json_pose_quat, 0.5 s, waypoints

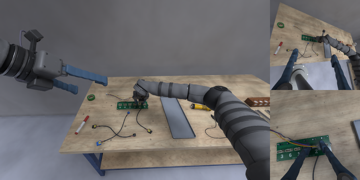R 664 -91 43, 44 -2 -90, -5 -100 0, 34. L 410 131 401, 51 -45 -73, -23 -89 39, 124. Camera 105 -7 618, 77 -7 -63, -8 -100 0
{"right": {"position": [0.664, -0.091, 0.043], "rotation": [0.006, 0.974, -0.023, 0.224], "gripper": 0.034}, "left": {"position": [0.410, 0.131, 0.401], "rotation": [0.229, 0.929, -0.052, 0.287], "gripper": 0.124}}

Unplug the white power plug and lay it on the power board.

{"right": {"position": [0.664, -0.091, 0.047], "gripper": 0.009}}
